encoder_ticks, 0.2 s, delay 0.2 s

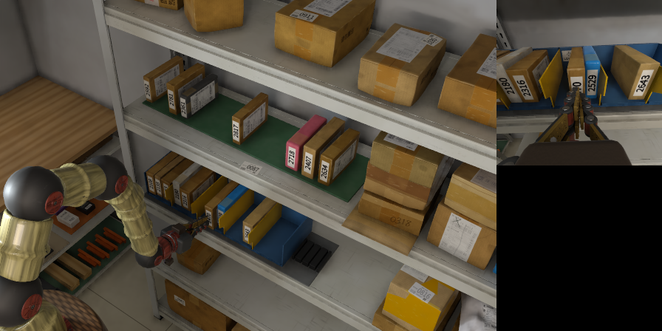R joints -8 36 74 61 8 -61 -1, 724 68 72, 94 1 -35, 1 -100 0, 0. Torso joints 394. Base. Camera -233 -797 1483, 61 43 -67, 58 -81 0
1953,2462,2885,2742,2141,1356,2033,0,394,0,0,2048

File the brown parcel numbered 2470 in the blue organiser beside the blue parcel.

1959,2485,2862,2716,2130,1381,2031,0,394,0,0,2048
